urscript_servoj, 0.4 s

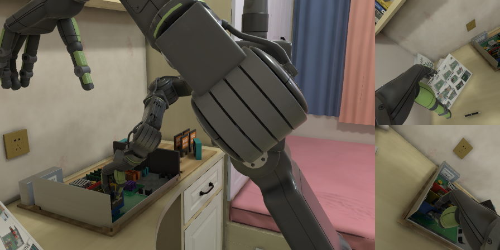R joints 74 4 -109 103 33 -92 119, 407 52 85, 5 1 -100, 98 -18 4, 0, tips 16 40 123, 23 56 125, 6 56 125, -10 43 56, -22 41 51. L joints 89 104 -40 120 104 -96 22, 281 430 474, 0 -2 -100, -100 0 0, 96, tips 15 12 123, 21 -106 124, 4 -106 125, -13 -107 122, -28 -104 102. Torso joints 457. Base. Camera -54 852 531, 27 -93 -25, -96 -28 -1
servoj([1.2875, 0.0728, -1.9060, 1.7892, 0.5820, -1.6076, 2.0798]) # right
rq_move(254) # right
set_thumb([0.016, 0.040, 0.123]) # right
set_index([0.023, 0.056, 0.125]) # right
set_middle([0.006, 0.056, 0.125]) # right
set_ring([-0.010, 0.043, 0.056]) # right
set_little([-0.022, 0.041, 0.051]) # right
servoj([1.5526, 1.8069, -0.7025, 2.0971, 1.8149, -1.6773, 0.3797]) # left
rq_move(0) # left
set_thumb([0.015, 0.012, 0.123]) # left
set_index([0.021, -0.106, 0.124]) # left
set_middle([0.004, -0.106, 0.125]) # left
set_ring([-0.013, -0.107, 0.122]) # left
set_little([-0.028, -0.104, 0.102]) # left
set_torso([0.457])
set_base([0.000, 0.000, 0.0000])

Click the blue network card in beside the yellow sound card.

servoj([1.3029, 0.0743, -1.9051, 1.8093, 0.5913, -1.6201, 2.0876]) # right
rq_move(255) # right
set_thumb([0.025, 0.090, 0.084]) # right
set_index([0.018, 0.027, 0.108]) # right
set_middle([0.004, 0.028, 0.106]) # right
set_ring([-0.011, 0.043, 0.056]) # right
set_little([-0.021, 0.042, 0.051]) # right
servoj([1.5533, 1.8083, -0.7021, 2.0999, 1.8161, -1.6770, 0.3811]) # left
